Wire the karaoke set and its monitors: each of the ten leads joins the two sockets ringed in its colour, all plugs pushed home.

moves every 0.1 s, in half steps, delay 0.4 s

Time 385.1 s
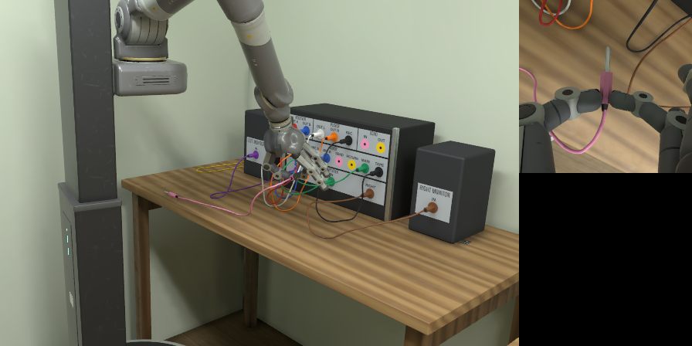C515 R525614646523591534594489468007t500484658i530593677m500514661r470597675e473474571

R519448557504508499500t500511494i500502499m500481488
R516460554504512499500t500510494m500482489
R510474543504514499500t500511493i500501499m500481488r500501500e512472538
R507486529504514499500e511484528
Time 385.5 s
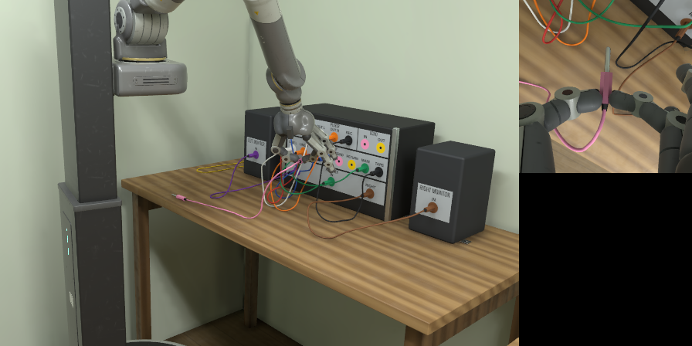C515 R531601654521591535595489472007t500484658i530592677m500514661r470592677e477462581

R504494522502512499500t500510494m500482489e510492520
R504500522502512499500t500511494m500481488e511506507
R506502521502514499500e512520491
R509506518503516497500t500510494m500482489e511534479
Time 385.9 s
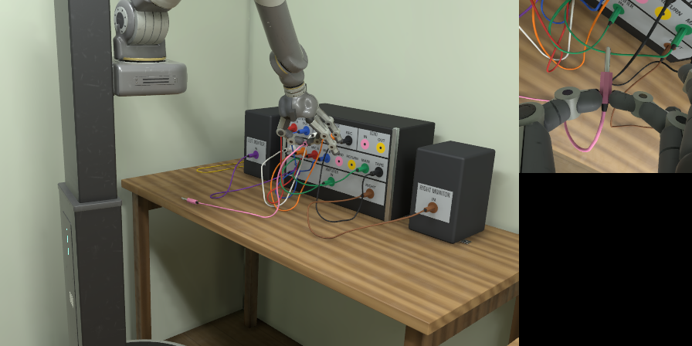C515 R534594665525590535593489465007t500484658i530593677m500514661r470594677e479456589

R511514519503518497500e515552473
R515520522501522497500e524564472
R518528525501524497500
R526536531501526497500t500511493m500481488
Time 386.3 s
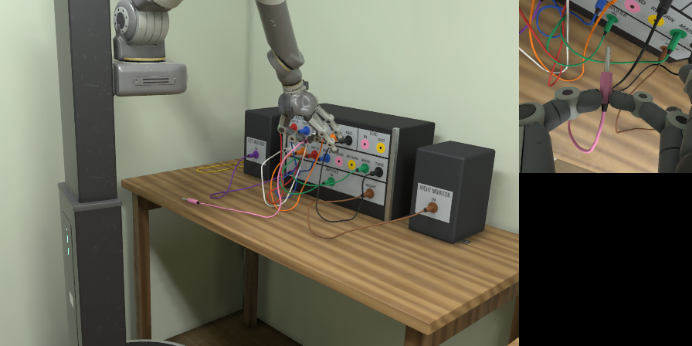C515 R536593670529589534588489454007t500484658i530594676m500514661r470594677e482459589

R537546535501528497500t500513492i500501500m500478485
R545548545501524497500t500515491m500475483
R549546552501516497500t500517489m500472480
R544546543500510500500t500519487m500469477
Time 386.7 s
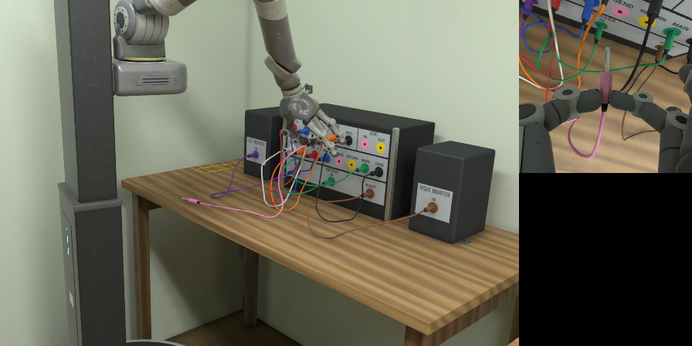C515 R539598674535589530580488441007t500484658i530594676m500514661r470594677e487470586

R527548526500504500500t500521486m500466474
R511538511e516532515
R503518503t500520487i500499500m500468476
Rt500518488i500498501m500470479r500499500
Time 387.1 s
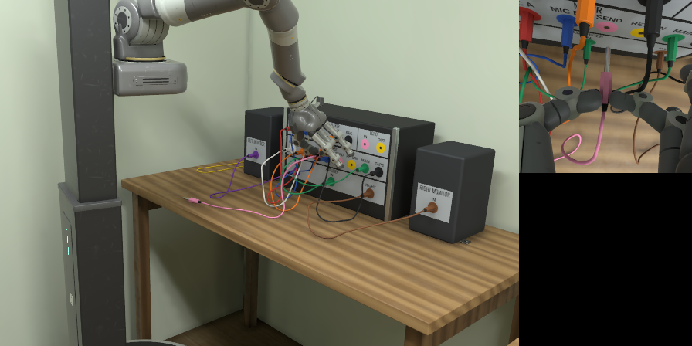C515 R549608684541588524568488428007t500484658i530595676m500514661r470594677e498487591

Rt500515491i500495502m500475484r500497501
Rt500511493i500495502m500480487r500496501
Rt500510494i500498501m500481489r500498501
Ri500502499r500501500
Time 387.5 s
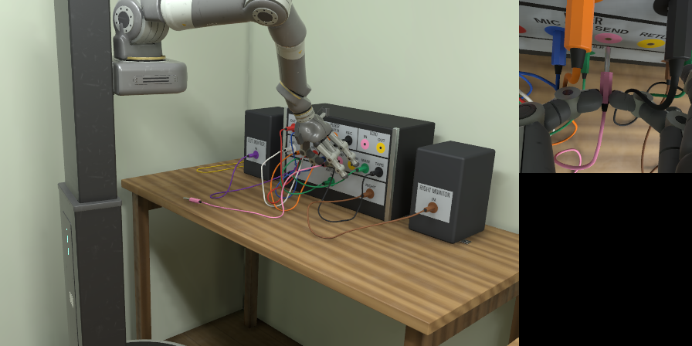C515 R553616687541588524567488427007t500484658i530595676m500514662r470594677e503495596

R499498498
hold
Ri500502499r500501499
hold
hold
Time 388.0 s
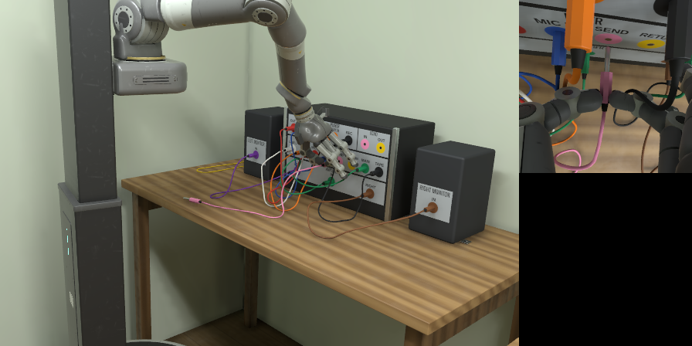C515 R553616687542588524567488427007t500484658i530591678m500514662r470592678e503495596

R504500505498502501500
R505502509
R506502511
R507500508
R508500505
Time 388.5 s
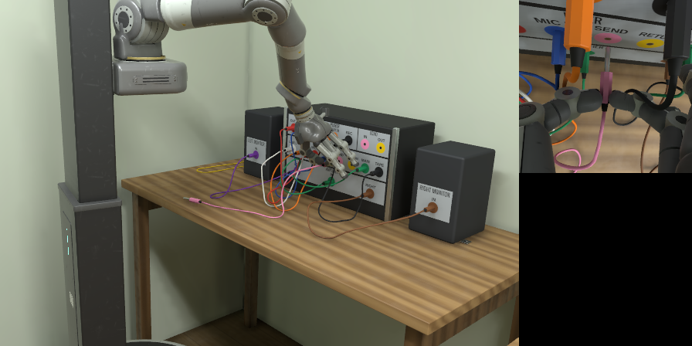C515 R552616687542588524567488427007t500484658i530593676m500514662r470593677e502494595

R507500506
R504500505
hold
Rt500512493i500501500m500480487r500501500
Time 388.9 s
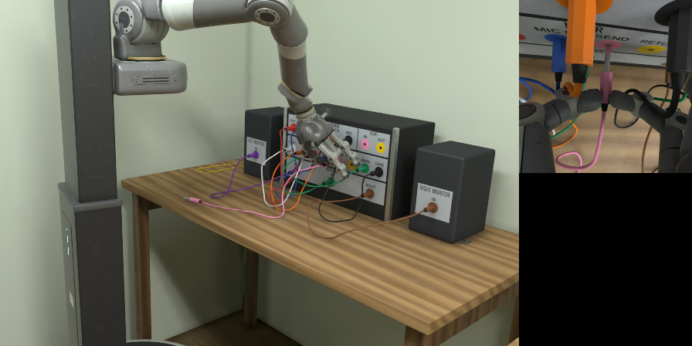C515 R554616689542588523566488426007t500484658i530594676m500514662r470593677e504495598

Rt500514492m500477485
Rt500516490m500472481
R503498503502500499500t500518488m500470478
R506498504505498496500t500520486m500467475
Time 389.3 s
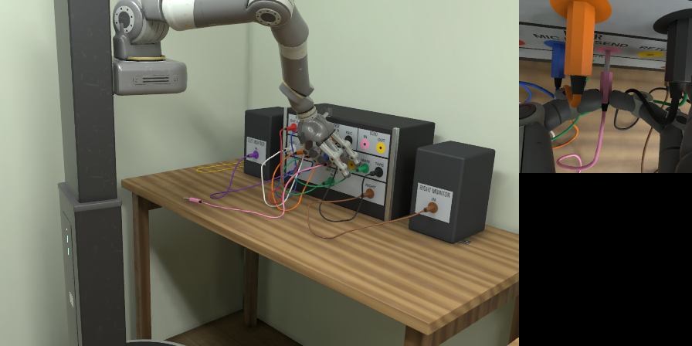C515 R555616690542588523566488426007t500484658i530594676m500514662r470594677e504495599

R503500503510498488500t500521486m500466474
R501500502516496481500
R500500500516496481500
R499500503513496484500
R501500504509496490500e448612434
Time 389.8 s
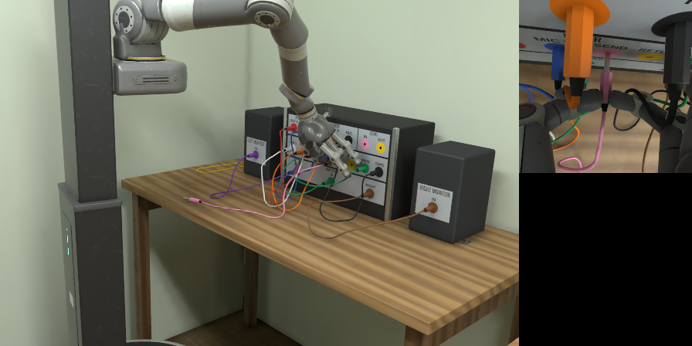C515 R556616690543586525566488426007t500484658i530595676m500514662r470593677e504496597

R501500502504498494500e429654430
R502496499502498495500e445616461
Re473550485
Rt500522484m500466474
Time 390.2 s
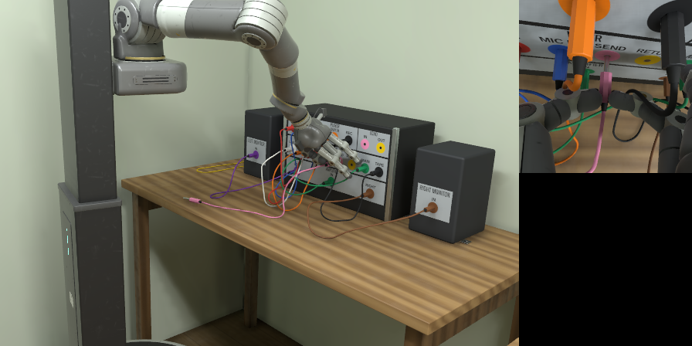C515 R556616691553578535566488426006t500484659i530595676m500514661r470593677e498508587

hold
hold
R504498505497498503500
R507498506494498507500
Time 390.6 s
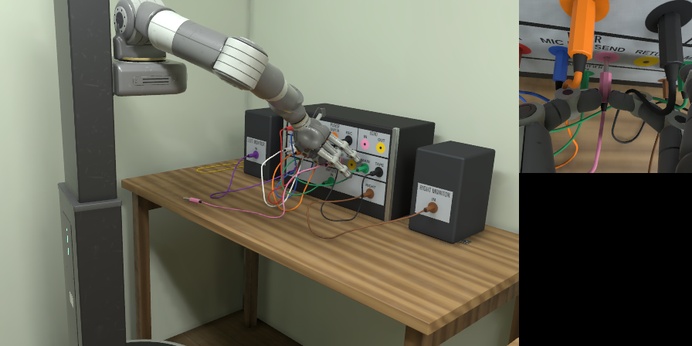C515 R556615690554576536566488426006t500484659i530595676m500513661r470593677e488530577

R505498509493498505500
R505500507493498505500
R504502505496498501500
R503504503499498498500
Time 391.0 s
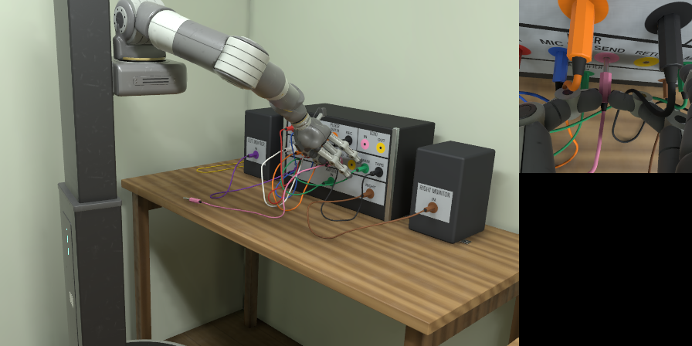C515 R556615691553577535566489426006t500484659i530595676m500513661r470593677e488530578

R504502500502496495500
R504500500504496494500
hold
R503500503498498501500
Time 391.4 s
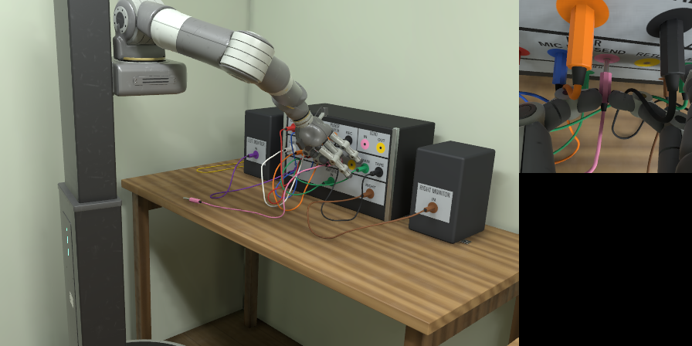C515 R556615691551579533566488425006t500484659i530595676m500513661r470592677e491527580

hold
hold
R507498506496498501500
R510498509493498505500
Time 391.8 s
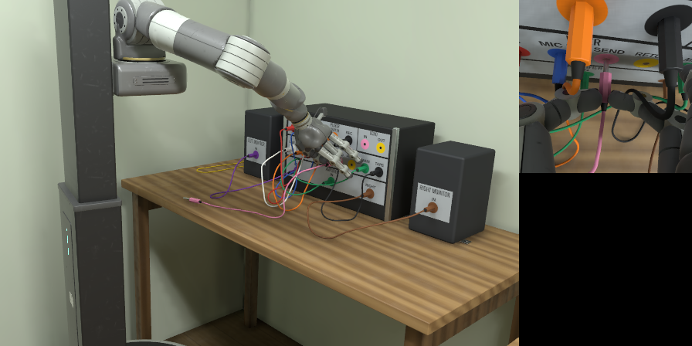C515 R556615691553577535566489426006t500484659i530595676m500513661r470592677e489530579

R508500510492498507500
R505500507494498507500
R504502505496498501500
R503504503499496498500
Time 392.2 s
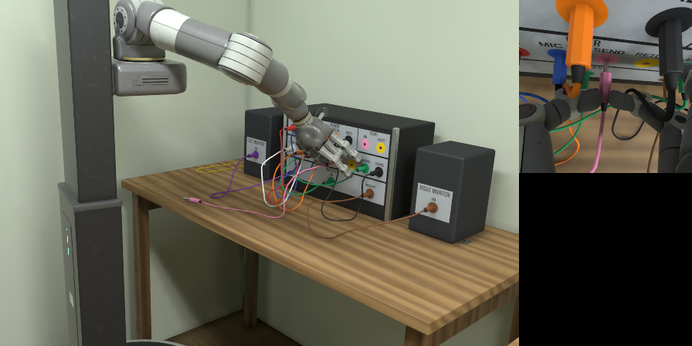C515 R556615691552579533566488426006t500484659i530595676m500513661r470592677e490528580

R505502502502496495500
R504500500504496494500
hold
R503500503498498501500
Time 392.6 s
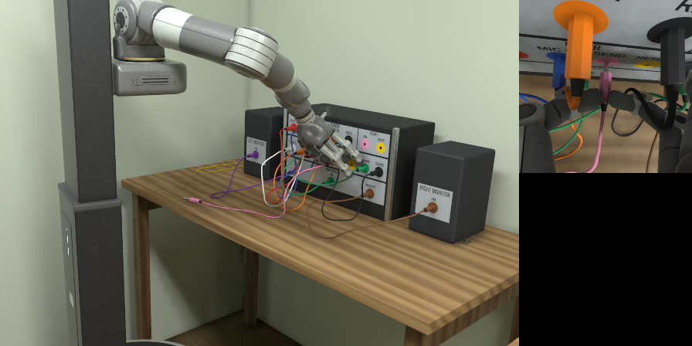C515 R557615692549581531566489426006t500484659i530595676m500513661r470592678e493525582

hold
hold
R500500500500500500500
hold
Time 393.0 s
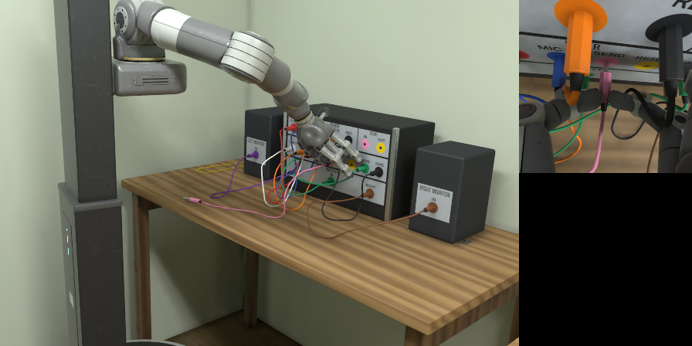C515 R557615692551580533566489426006t500484659i530595676m500513661r470592678e491527581

hold
hold
R500500500500500500500
hold
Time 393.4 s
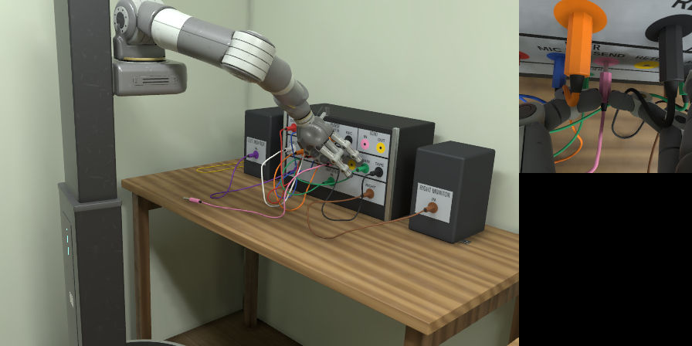C515 R557615692551580532565489425006t500484659i530595676m500513662r470593677e492527581

hold
hold
hold
Rt500520486i500504498m500469477r500505497
Rt500511492i500516491m500482488r500517491
